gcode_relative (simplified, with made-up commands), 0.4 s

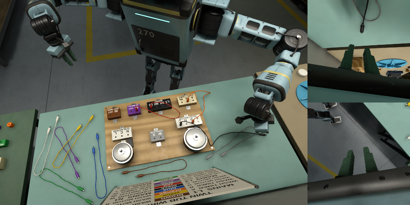R 379 -339 238, 0 15 -99, 100 1 0, 23. L 298 645 104, -14 52 -84, -98 -17 5, 23. Base. Camera 763 323 916, -42 -23 -88, -41 91 -5

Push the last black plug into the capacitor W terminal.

T2 G91 G1 X-3.2 Y10.8 Z-26.9 A0.2 B-1.9 C4.0 S22.7
